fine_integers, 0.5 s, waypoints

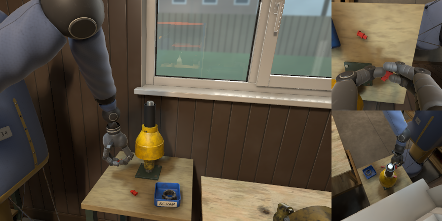R 509 158 792, 6 10 -99, -99 9 -6, 0, tips 0 -13 159, 15 1 157, -15 15 161. Base. Camera 768 -661 1340, -5 95 -31, 100 7 4
50899,15848,79212,-20402,22351,456,0,0,-1329,15862,1517,131,15711,-1517,1494,16053,0,0,0

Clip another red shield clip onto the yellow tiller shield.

57022,13426,89089,-21785,20680,662,0,0,-383,15290,1517,-64,15558,-1517,310,15484,2,-1,1
